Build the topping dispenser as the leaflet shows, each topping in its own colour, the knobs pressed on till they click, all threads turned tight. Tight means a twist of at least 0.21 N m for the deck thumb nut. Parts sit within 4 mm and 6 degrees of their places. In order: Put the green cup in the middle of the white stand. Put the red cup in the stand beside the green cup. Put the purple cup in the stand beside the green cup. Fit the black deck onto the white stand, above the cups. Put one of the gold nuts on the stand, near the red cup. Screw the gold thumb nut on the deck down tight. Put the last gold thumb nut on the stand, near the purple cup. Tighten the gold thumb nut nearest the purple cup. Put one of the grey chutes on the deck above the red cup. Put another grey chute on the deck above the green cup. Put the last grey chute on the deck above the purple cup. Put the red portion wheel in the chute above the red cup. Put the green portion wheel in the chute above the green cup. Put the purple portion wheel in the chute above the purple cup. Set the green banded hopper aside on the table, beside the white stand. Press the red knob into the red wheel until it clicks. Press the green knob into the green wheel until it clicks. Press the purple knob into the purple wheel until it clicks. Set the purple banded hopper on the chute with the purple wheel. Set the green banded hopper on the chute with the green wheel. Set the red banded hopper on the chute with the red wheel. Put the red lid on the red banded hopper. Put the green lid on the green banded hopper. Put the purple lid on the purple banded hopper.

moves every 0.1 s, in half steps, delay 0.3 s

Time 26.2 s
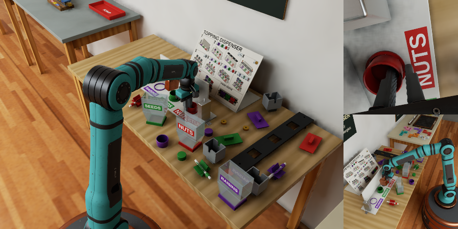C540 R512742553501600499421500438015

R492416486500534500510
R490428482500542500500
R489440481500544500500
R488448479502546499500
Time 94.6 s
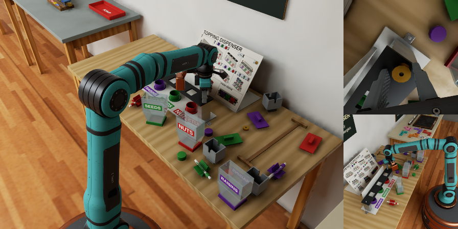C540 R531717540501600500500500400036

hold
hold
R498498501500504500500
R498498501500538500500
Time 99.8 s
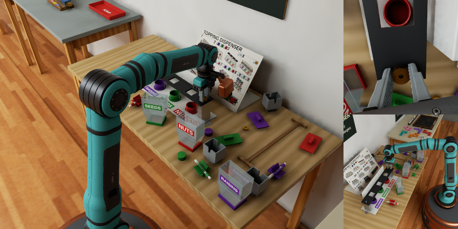C540 R531717540500600499569500573025

hold
hold
hold
R499498498500504500512
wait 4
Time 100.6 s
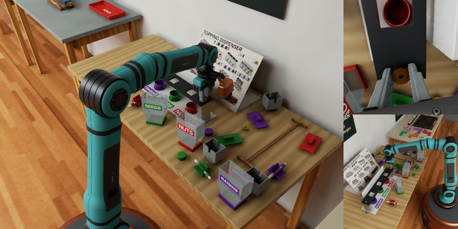C540 R531717540500600499569500572029

hold
R499484498
R499468498
R503448496502498499500
R511438492500494500500
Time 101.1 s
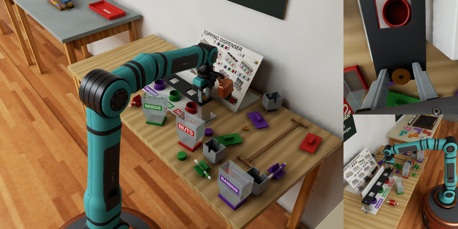C540 R531717540500600499571500571037

R535440481500484500500
R562450471500472500506
R584472463500464500500
R594494460500460500500
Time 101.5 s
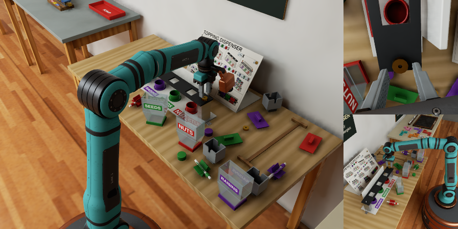C540 R532709539501600499569500572037

R596520459500458500500
R594536460500456500500
R590548460502456499500
R586558462502456499500
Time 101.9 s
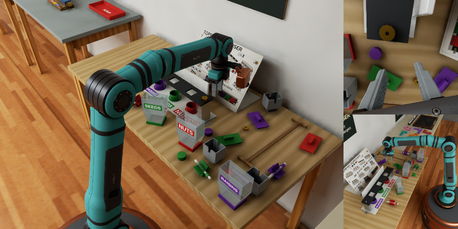C540 R547705533500600499551500586043

R581562465502456499500
R577568467500456500500
R570572470499458498500
R562574473499460498500
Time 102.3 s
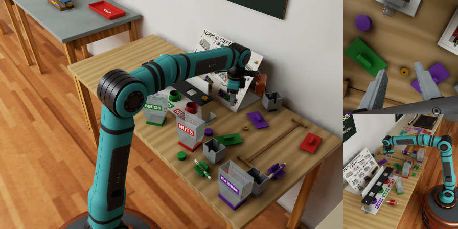C540 R563714527500600500526500597043

R548572478501470497500
R533568486502478499500
R517556493
R505542497
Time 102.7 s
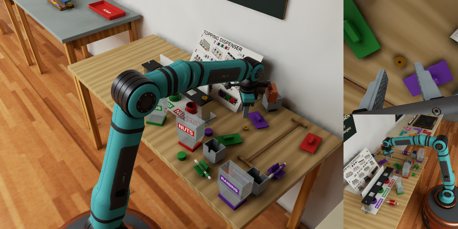C540 R576727522500600500499500600043

R499522498
R499506498500500500500
hold
hold
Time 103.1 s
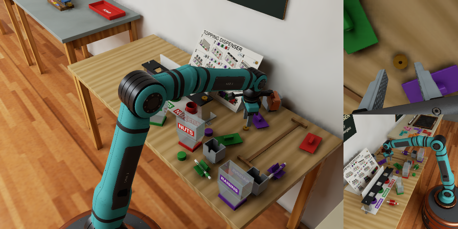C540 R579737520500600501493499600043

hold
hold
hold
R498496501
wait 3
R499504498
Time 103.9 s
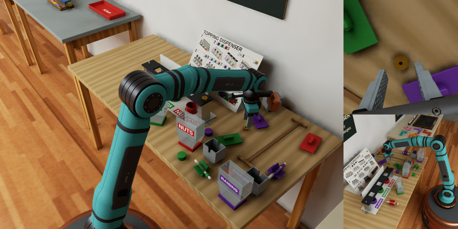C540 R579738520500600501493499600043

R499514498
R499528498
R497536499497500499500
R497540499
R497536499
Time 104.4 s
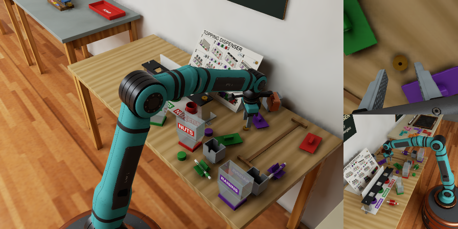C540 R579739520500600501493499600043

R499526498
R499514498
R499506498
hold
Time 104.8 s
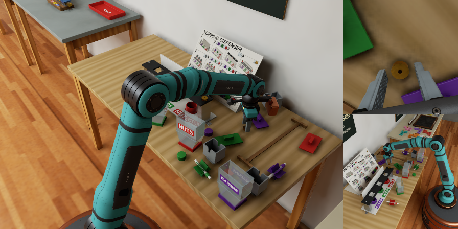C540 R579746520500600499493501600043

hold
R499498498502500499460
R499498498502500499460
R499496498500500500462
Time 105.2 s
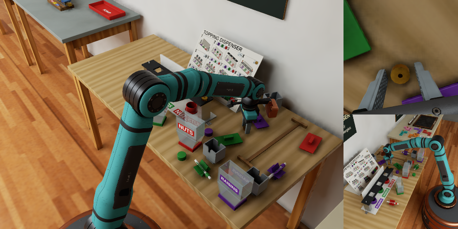C540 R579748520500600499493501600043

hold
hold
hold
R498482501
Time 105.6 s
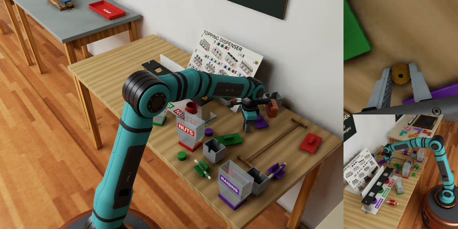C540 R579748520501600500492500600027

R498464501
R494436506500496500500
R485414510500490500500
R469398526500482500500
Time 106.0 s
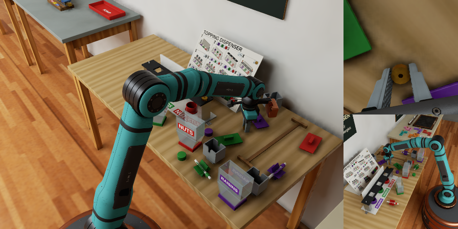C540 R579747520500600500493501600027

R451394540500474500500
R439400554500464500500
R431410561500458500500
R426418565501454502500
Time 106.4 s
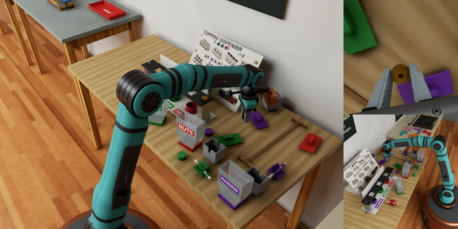C540 R576732523500600500485501599027

R423426567501454502500
R420432571501454502500
R417434573500454500500
R415438574500454500500
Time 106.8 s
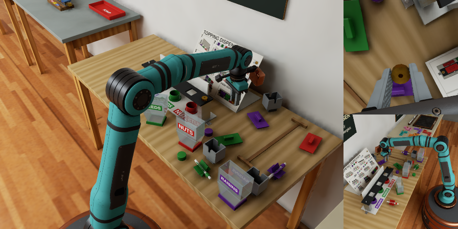C540 R564716535501600499460501592027

R416440576501454502500
R416444576501454502500
R416448576501454502500
R412452576501454502500
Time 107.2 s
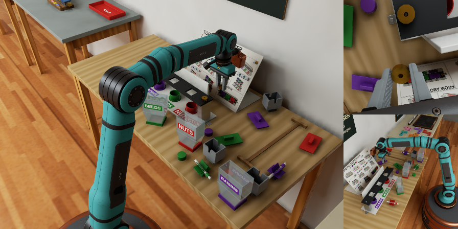C540 R549705548501600499435501576027

R413454578501454502500
R411458579503454501500
R411462579503454501500
R409468580501454502500
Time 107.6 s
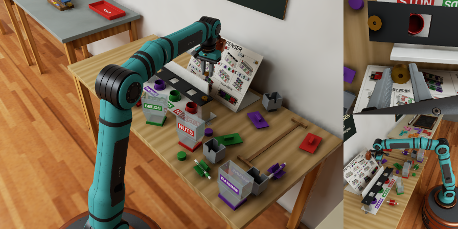C540 R533696562500600499416501554027

R407474581500454500500
R408480582500454500500
R407484583501454502500
R408490582501454502500
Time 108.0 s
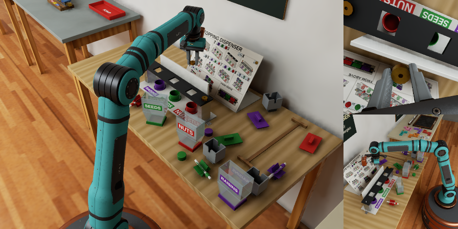C540 R517690577501600500404501528027

R407496583501454502500
R406498581501454502500
R406502581501454502500
R407508581500454500500
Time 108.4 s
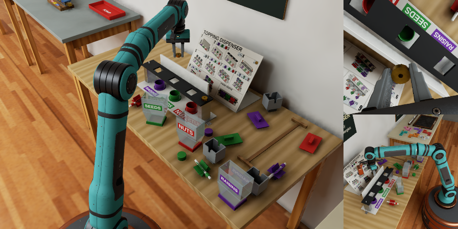C540 R501688592501600500400501499027

R408514582500454500500
R410522581500454500500
R411530579501456502500
R415546574501460502500
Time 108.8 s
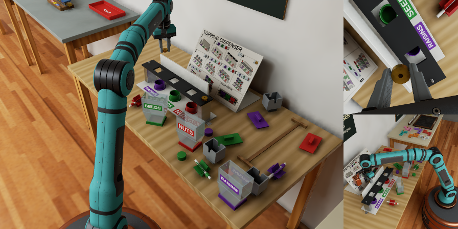C540 R484689608501600500405501470027

R423556567501466502500
R443568550501476502500
R463568532501486502500
R482558512502494499500
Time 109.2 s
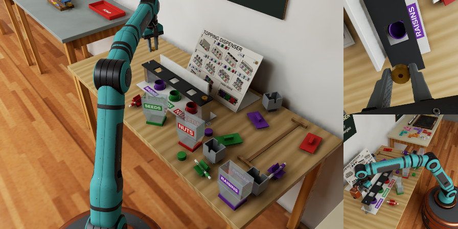C540 R468696622500600500416500446027

R492544502502496499500
R497524499
R501508497
hold
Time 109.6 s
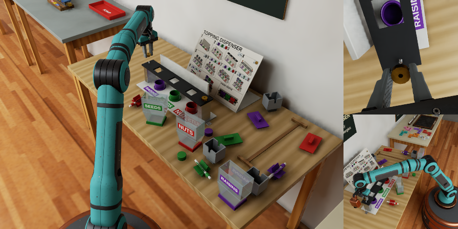C540 R461708628500600500421500438027

hold
hold
hold
hold
R500496496
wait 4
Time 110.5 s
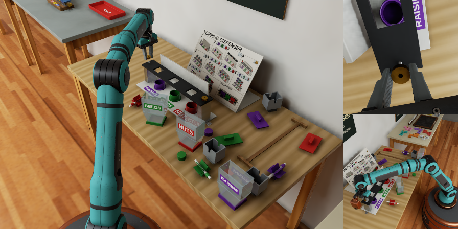C540 R461711628500600500422500438027

R501500497500502500500
R501504497
R501506497
R501508497
R501508497
R501508497
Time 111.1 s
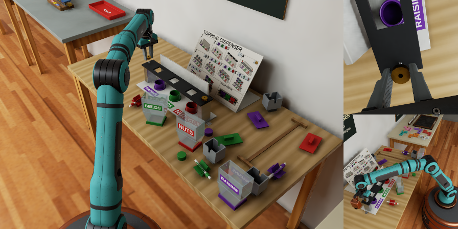C540 R462711628500600500421500438027

R499508498
R499508498
R499508498
R499508498
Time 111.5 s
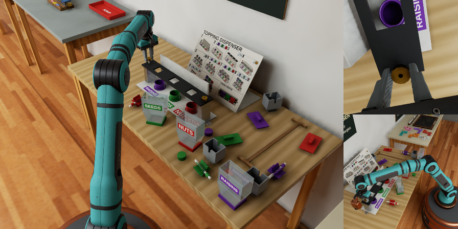C540 R462713628500600500421500438027

R500508496
R500508496
hold
R501496497
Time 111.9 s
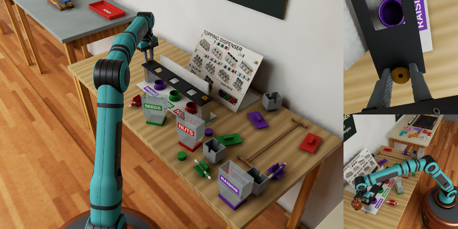C540 R462715628500600500421500438027

R498496496
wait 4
R498496496498546501500
R498496496498592501500
R498496496500626500500
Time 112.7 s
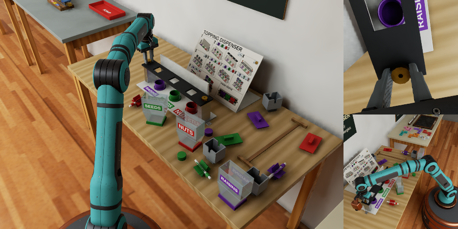C540 R462716628500600500421500438027

R498496496500632500500
R498496496500634500500
R498496496500634500500
R498496496500634500500
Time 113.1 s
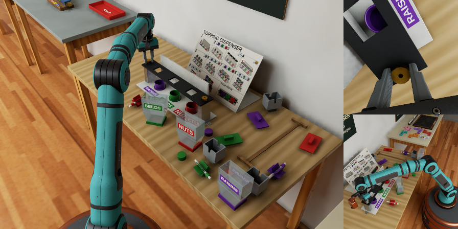C540 R462716628500600500402500478027

R498496496500634500500
R498496496500634500500
R498496496500634500500
R498496496500634500500
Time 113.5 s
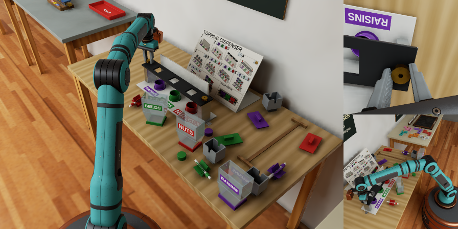C540 R462717628500600500418500558027

R498496496500634500500
R498496496500634500500
R498494496500634500500
R498494496500634500500
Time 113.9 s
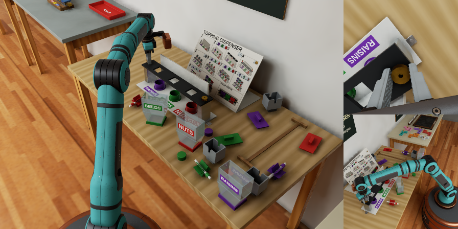C540 R462717628500600500488500599027

R498494496500634500500
R498494496500634500500
R498494496500626500500
R498494496500588500500
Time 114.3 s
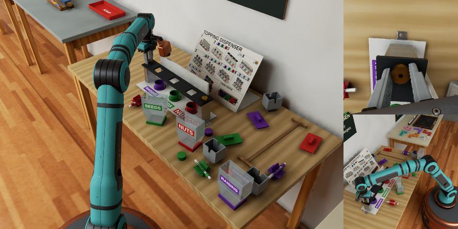C540 R462717628500600500565500576027

hold
hold
hold
hold
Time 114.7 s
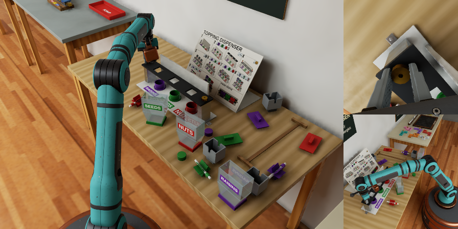C540 R462717628500600500599500511027

R499496498
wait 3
R499496498500500500510
R499496498500500500509
hold
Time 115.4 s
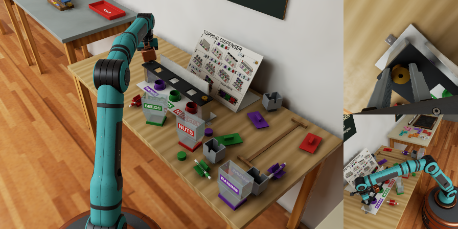C540 R462717628500600500600500506027

hold
R500496496500494500500
R500496496500480500500
R498494496500456500500
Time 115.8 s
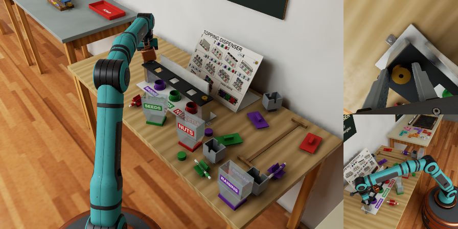C540 R462717628500600500600500506036

R499494498500420500500
R499496498500390500500
R501496497500374500500
R499496498500370500500
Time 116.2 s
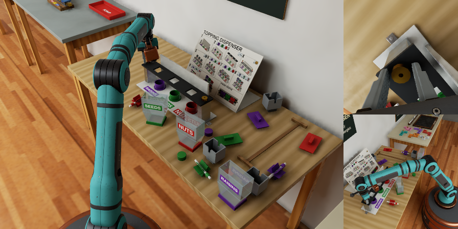C540 R462716628500600500597500523036

R499496498500368500500
R499498498500368500500
R500498496502370499500
R500496496503370501500
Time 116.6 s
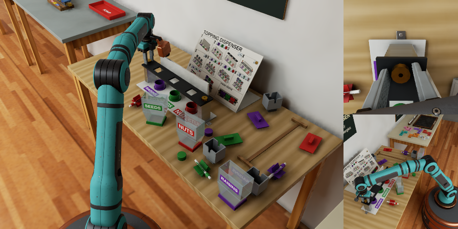C540 R462716628500600500554501584036

R498496496503370501500
R499496498500370500500
R499496498500370500500
R501496497500368500500
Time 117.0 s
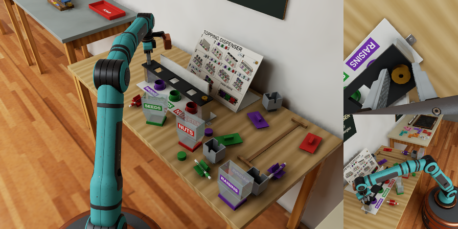C540 R462716628500600500475500597036

R501496497501368502500
R501496497501370502500
R499496498501370502500
R499496498500370500500
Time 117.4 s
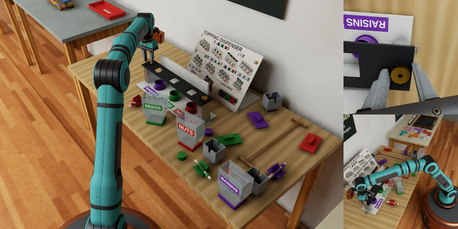C540 R462716628500600499412500548036

R499496498502370499500
R499496498500370500500
R500496496501370502500
R501498497500368500500
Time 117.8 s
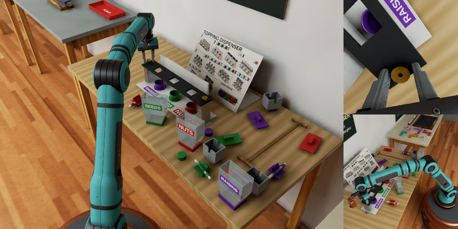C540 R462716628500600499405500469036

R501498497500368500500
R499496498500370500500
R499496498498370501500
R501496497498370501500
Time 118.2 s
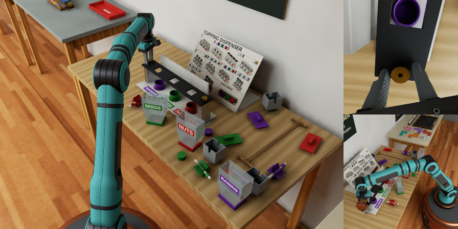C540 R462716628500600500458500409036

R501496497500370500500
R498496496500370500500
R498496496500370500500
R499498498500386500500
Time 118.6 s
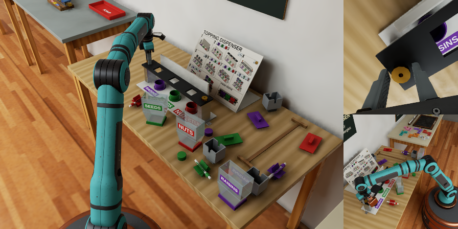C540 R462716628500600500537500407036

R499498498500428500500
R499496498500468500500
hold
R501496497500500500464
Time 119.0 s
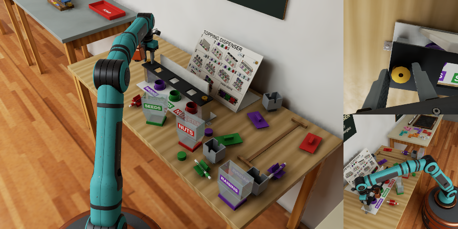C540 R462716628500600500591500458036

hold
hold
hold
R498496496500518500500
